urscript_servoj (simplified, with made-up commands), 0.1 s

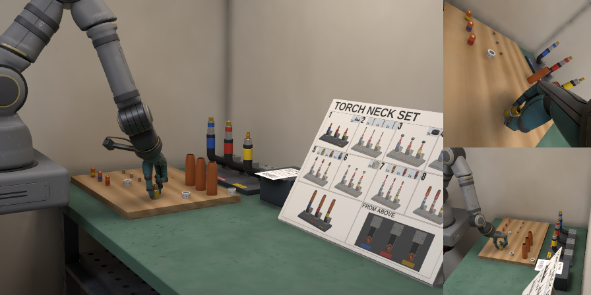R joints -3 29 -20 135 104 37 -146, 406 -10 37, 0 0 -100, 81 58 0, 11, tips 13 22 105, 13 54 106, 5 36 63. Torso joints 570. Base. Camera -169 -1265 396, 51 84 -18, 86 -52 1
servoj([-0.0578, 0.5009, -0.3573, 2.3488, 1.8082, 0.6529, -2.5430])
rq_move(222)
set_thumb([0.013, 0.022, 0.105])
set_index([0.013, 0.054, 0.106])
set_middle([0.005, 0.036, 0.063])
set_torso([0.570])
set_base([0.000, 0.000, 0.0000])

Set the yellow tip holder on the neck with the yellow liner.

servoj([-0.0579, 0.5012, -0.3570, 2.3488, 1.8101, 0.6534, -2.5457])
rq_move(242)
set_thumb([0.013, 0.026, 0.105])
set_index([0.014, 0.048, 0.106])
set_middle([0.005, 0.036, 0.062])
set_base([0.000, 0.000, -0.0003])
